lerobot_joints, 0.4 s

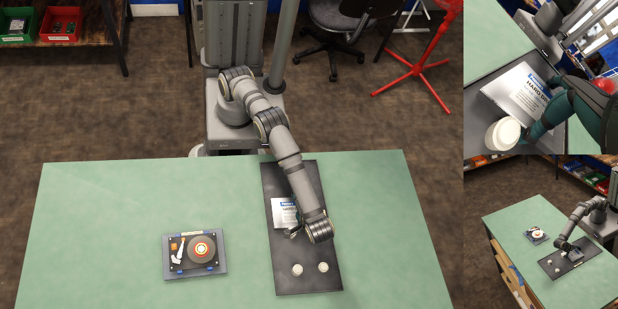R joints -19 62 4 51 10 105 -159, 452 178 17, -6 0 -100, -100 -1 6, 81, tips 12 -15 100, 18 98 98, 3 96 102. Torso joints 521. Base. Camera 899 -90 1190, -50 5 -87, 5 100 3
{"j1.pos": -18.5, "j2.pos": 61.6, "j3.pos": 4.5, "j4.pos": 51.3, "j5.pos": 10.2, "j6.pos": 105.4, "j7.pos": -159.1, "grip.pos": 100, "thumb_x.pos": 12.5, "thumb_y.pos": -15.4, "thumb_z.pos": 100.1, "index_x.pos": 17.7, "index_y.pos": 98.4, "index_z.pos": 98.0, "middle_x.pos": 3.3, "middle_y.pos": 96.2, "middle_z.pos": 101.6, "t1.pos": 520.6, "forward.pos": 0.0, "left.pos": 0.0, "turn_left.pos": 0.0}

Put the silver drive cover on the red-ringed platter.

{"j1.pos": -18.3, "j2.pos": 61.0, "j3.pos": 4.7, "j4.pos": 51.4, "j5.pos": 10.3, "j6.pos": 105.7, "j7.pos": -159.3, "grip.pos": 100, "thumb_x.pos": 13.6, "thumb_y.pos": -1.5, "thumb_z.pos": 104.5, "index_x.pos": 17.8, "index_y.pos": 91.2, "index_z.pos": 101.4, "middle_x.pos": 3.3, "middle_y.pos": 85.7, "middle_z.pos": 105.0, "t1.pos": 520.5, "forward.pos": 0.0, "left.pos": -0.1, "turn_left.pos": 0.0}
